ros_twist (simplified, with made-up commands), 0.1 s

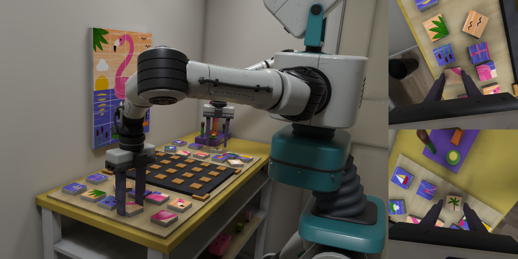R 476 -336 46, 0 0 -100, -93 -37 0, 64. L 437 309 23, 0 1 -100, -22 -97 -1, 49. Base. Camera -92 993 455, 44 -86 -24, -88 -47 6

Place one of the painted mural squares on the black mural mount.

right_twist: {linear: {x: 0.000, y: 0.000, z: 0.000}, angular: {x: 0.00, y: 0.00, z: 0.00}}
right_gripper: {position: 0.064}
left_twist: {linear: {x: 0.000, y: 0.000, z: 0.060}, angular: {x: 0.00, y: 0.00, z: 0.00}}
left_gripper: {position: 0.047}
cmd_vel: {linear: {x: 0.000, y: 0.000}, angular: {z: 0.00}}
